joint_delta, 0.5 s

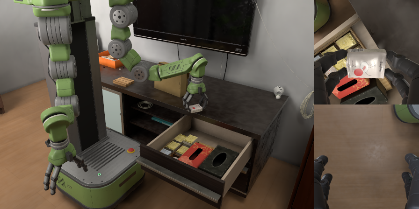R joints 42 -10 18 108 111 158 -21, 318 -415 545, 0 0 -100, 0 100 0, 126, tips 18 -74 147, 18 74 147, -18 74 147, -18 -74 147. L joints 20 -11 42 80 122 145 -23, 441 331 557, 0 1 -100, 56 83 1, 65, tips 18 40 147, 18 -41 147, -18 -41 147, -18 40 147. Torso joints 434. Base. Camera 1052 -840 1271, -52 71 -47, 80 59 0

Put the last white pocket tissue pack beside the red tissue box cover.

R500500500500501500500500 L279560355559541452967498t500499500i500501500m500501500r500498500
